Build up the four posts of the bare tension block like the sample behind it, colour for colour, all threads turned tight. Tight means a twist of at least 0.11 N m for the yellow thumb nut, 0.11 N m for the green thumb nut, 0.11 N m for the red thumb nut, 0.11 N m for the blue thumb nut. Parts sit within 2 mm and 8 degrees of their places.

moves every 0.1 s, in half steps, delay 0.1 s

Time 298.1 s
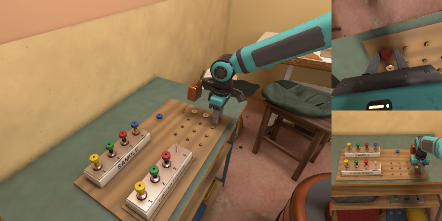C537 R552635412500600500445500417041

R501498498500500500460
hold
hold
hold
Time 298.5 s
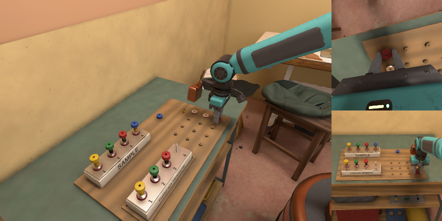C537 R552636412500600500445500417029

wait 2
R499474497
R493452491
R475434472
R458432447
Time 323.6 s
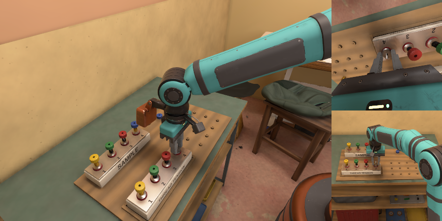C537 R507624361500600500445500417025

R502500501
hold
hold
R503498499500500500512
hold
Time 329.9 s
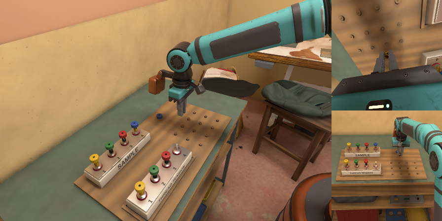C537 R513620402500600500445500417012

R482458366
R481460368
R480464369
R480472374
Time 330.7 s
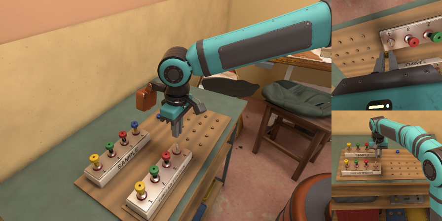C537 R507612364500600500445500417012

R499518482
hold
hold
hold
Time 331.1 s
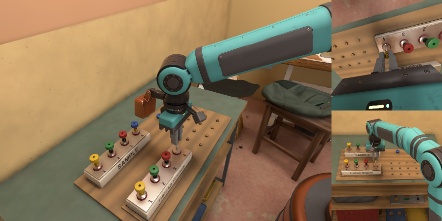C537 R507614360500600500445500417012

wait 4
R501498503
hold
hold
R502498501
R503500499
R504502500
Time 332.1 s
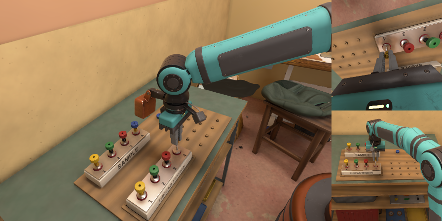C537 R506615361500600500445500417012

R503506499
R502510501
R502512501
R502514501
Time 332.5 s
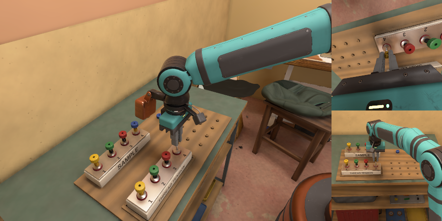C537 R507616361500600500445500417012

R502514501
R502514501
R502514501
R503512499
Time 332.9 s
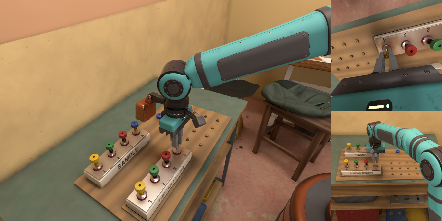C537 R507619361500600500445500417012

R503512499
R503512499
R502514501
R502514501
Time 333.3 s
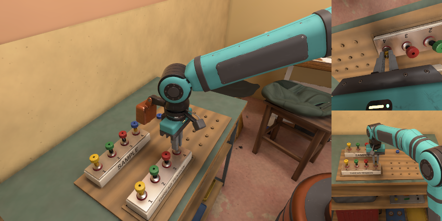C537 R507621361500600500445500417012

hold
hold
hold
hold
R500498500500500500513
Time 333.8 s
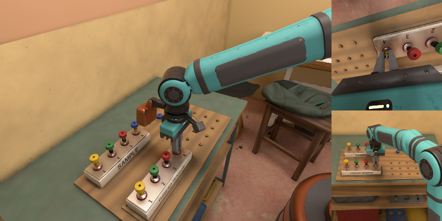C537 R507623361500600500445500417012

hold
hold
hold
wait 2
R503472499
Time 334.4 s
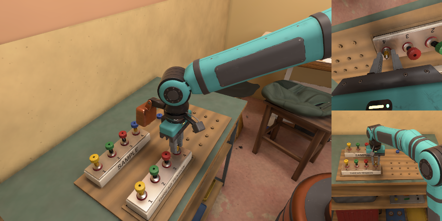C537 R507623361500600500445500417025

R502448501
R500426509
R496422524500500500513
R486442557
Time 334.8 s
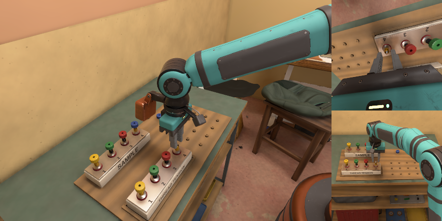C537 R507616361500600500445500417025

R477468588
R470498615
R466520629
R464532633
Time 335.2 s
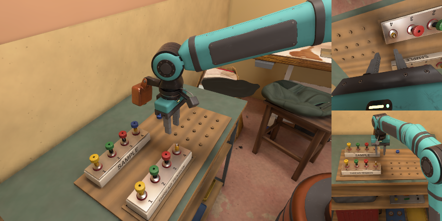C537 R503611374500600500445500417038

R464540633
R464542633
R467544632
R466544629
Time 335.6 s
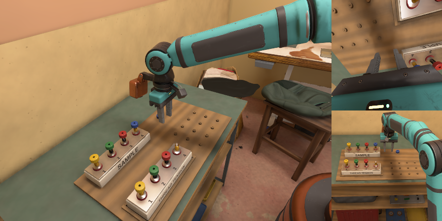C537 R497617395501600499445500417038

R466542625
R470542609
R476542590
R485542559
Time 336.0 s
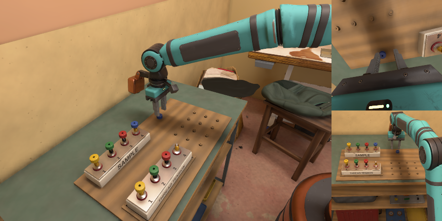C537 R491624414501600499445500417038

R492536534
R496524514
hold
hold
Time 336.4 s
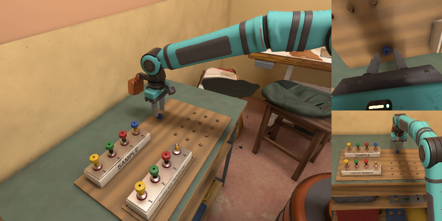C537 R490630420500600500445500417038

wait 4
R502498496
hold
hold
R501510498
R501524498
R501532498
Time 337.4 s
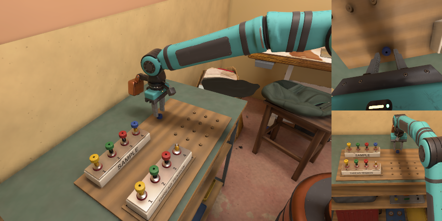C537 R490631420500600500445500417038

R501530498
R501518498
hold
hold
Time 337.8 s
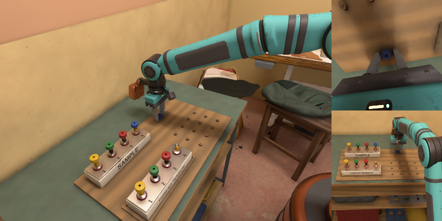C537 R490636420500600500445500417038

R501498498502500501462
hold
hold
hold
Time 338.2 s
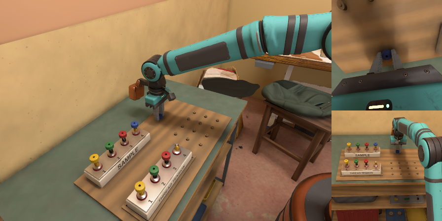C537 R490636420500600500445500417026

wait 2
R502472494
R506446487
R514424458
R524418425
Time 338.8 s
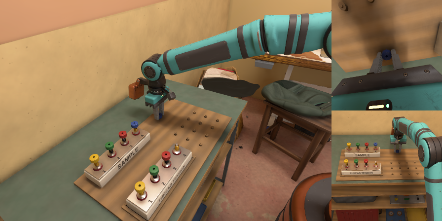C537 R490634420500600500445500417026

R531426393
R535432374
R538440366
R540444363
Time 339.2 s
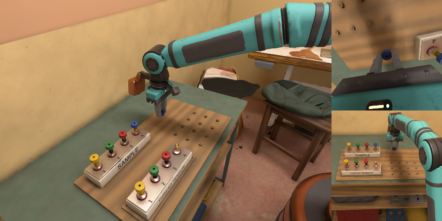C537 R494622406500600501445501417026

R540446363
R540446363
R540452363497500501500
R541464365
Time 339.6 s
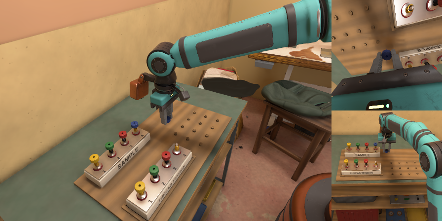C537 R500614385500600501445501417026

R537486379
R530506400
R520524433
R511530464
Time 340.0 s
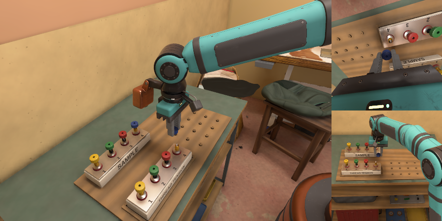C537 R505610365500600500445500417026

R506524485
hold
hold
hold
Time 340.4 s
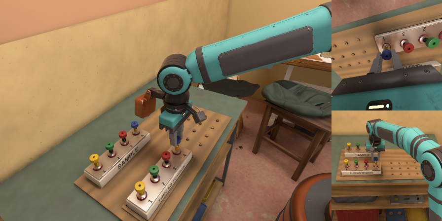C537 R507614361500600500445500417026

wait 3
R502498501
hold
hold
R502500501
hold
R502504501
R502506501
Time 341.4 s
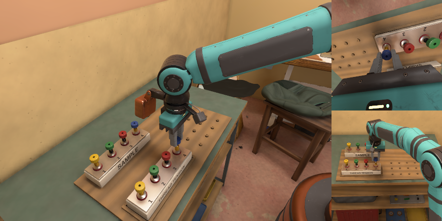C537 R507615361500600500445500417026

R502510501
R502512501
hold
hold
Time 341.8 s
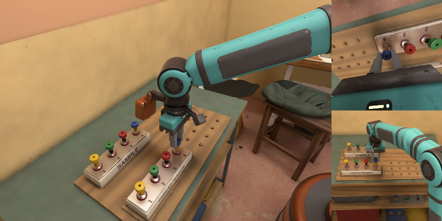C537 R507616361500600500445500417026

hold
R502500501500540500500
R502500501500580500500
R502500501500614500500
R502500501500626500500
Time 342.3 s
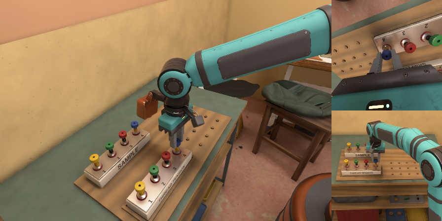C537 R507617361500600500433500426026

R500500500500630500500
R500498500500632500500
R500498500500634500500
R500498500500634500500
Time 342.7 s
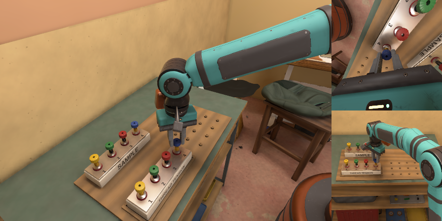C537 R507617361500600500401500485026

R500498500500634500500
R500498500500632500500
R500498500500632500500
R500498500500632500500
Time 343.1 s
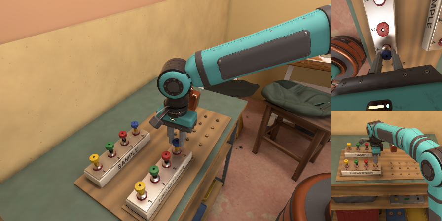C537 R507617361500600500416500554026

R500498500500634500500
R500498500499628502500
R500498500499594502500
hold
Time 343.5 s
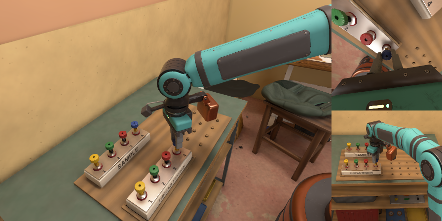C537 R507617361500600500472500596026

hold
R500498500500506500500
hold
hold
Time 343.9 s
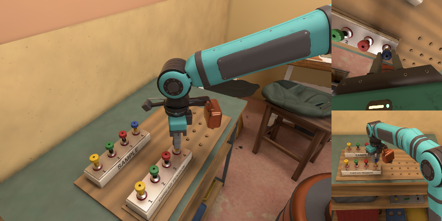C537 R507617361500600500495500600026

hold
R500498500499500502510
R500498500499500502509
hold
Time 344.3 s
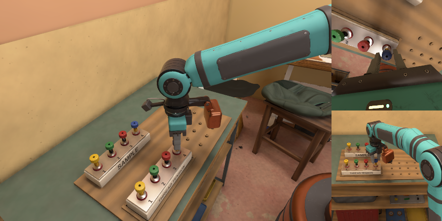C537 R506617361500600500495500600036

R503496499500500500500
R503498499500476500500
R502498501500432500500
R502498501500388500500
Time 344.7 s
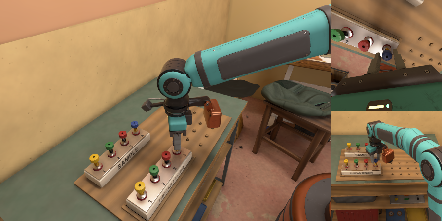C537 R506617361500600500490500600035

R502498501500360500500
R502496501502350501500
R503498499502346501500
R503496499502346501500
